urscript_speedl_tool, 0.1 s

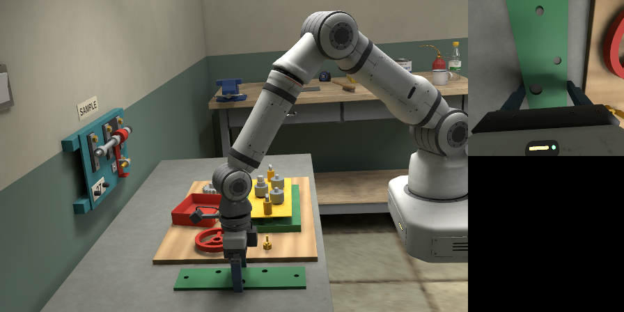R -33 577 988, 0 100 0, 10 0 99, 84. Base. Camera 589, -2 29 96, 100 8 0

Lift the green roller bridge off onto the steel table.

speedl(in_tool([0.000, 0.000, 0.000, 0.00, 0.00, 0.00]), a=5)
rq_move(26)
set_base([0.000, 0.000, 0.00])
